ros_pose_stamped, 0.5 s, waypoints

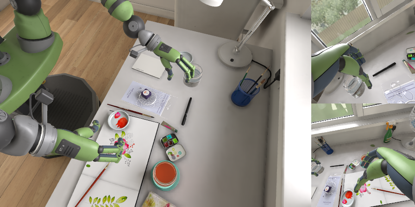R 719 -247 248, 5 59 -80, 93 -31 -17, 68, tips 15 0 145, 23 83 144, 6 83 144. L 838 91 118, 43 -9 -90, -89 10 -43, 67, tips 15 0 145, 23 -83 144, 6 -83 143. Camera 900 -380 741, -15 46 -87, 95 32 1
right_pose: {position: {x: 0.7192, y: -0.2470, z: 0.2480}, orientation: {x: -0.785, y: -0.534, z: -0.198, w: 0.243}}
right_gripper: {position: 0.0681}
right_thumb: {thumb_x: 0.0152, thumb_y: -0.0005, thumb_z: 0.1449}
right_index: {index_x: 0.0229, index_y: 0.0827, index_z: 0.1439}
right_middle: {middle_x: 0.0059, middle_y: 0.0827, middle_z: 0.1439}
left_pose: {position: {x: 0.8384, y: 0.0910, z: 0.1181}, orientation: {x: -0.646, y: 0.730, z: -0.180, w: 0.133}}
left_gripper: {position: 0.0675}
left_thumb: {thumb_x: 0.0152, thumb_y: -0.0003, thumb_z: 0.1449}
left_index: {index_x: 0.0231, index_y: -0.0830, index_z: 0.1436}
left_middle: {middle_x: 0.0062, middle_y: -0.0826, middle_z: 0.1435}

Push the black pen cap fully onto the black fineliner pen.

right_pose: {position: {x: 0.7185, y: -0.2471, z: 0.2483}, orientation: {x: -0.786, y: -0.534, z: -0.198, w: 0.243}}
right_gripper: {position: 0.0683}
right_thumb: {thumb_x: 0.0153, thumb_y: -0.0007, thumb_z: 0.1448}
right_index: {index_x: 0.0236, index_y: 0.0825, index_z: 0.1438}
right_middle: {middle_x: 0.0058, middle_y: 0.0828, middle_z: 0.1439}
left_pose: {position: {x: 0.8159, y: 0.0975, z: 0.1449}, orientation: {x: -0.633, y: 0.721, z: -0.229, w: 0.165}}
left_gripper: {position: 0.0677}
left_thumb: {thumb_x: 0.0148, thumb_y: 0.0005, thumb_z: 0.1447}
left_index: {index_x: 0.0230, index_y: -0.0830, index_z: 0.1436}
left_middle: {middle_x: 0.0062, middle_y: -0.0821, middle_z: 0.1435}
